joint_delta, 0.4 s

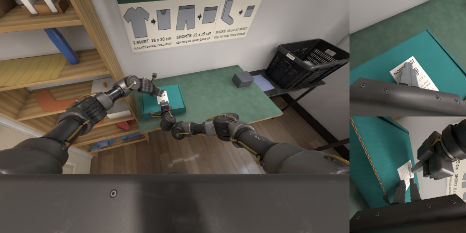R joints 50 -1 -108 70 46 -58 -30, 623 76 96, 93 18 -32, 32 6 95, 12. L joints 57 17 -64 60 -40 -25 66, 728 96 91, 53 -37 -76, -57 -82 0, 0. Torso joints 828. Base. Head 0 57. Camera 119 0 711, 54 0 -84, 0 -100 0

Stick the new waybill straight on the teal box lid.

R510532486570530465470500 L500499500498500501499500 B500500500
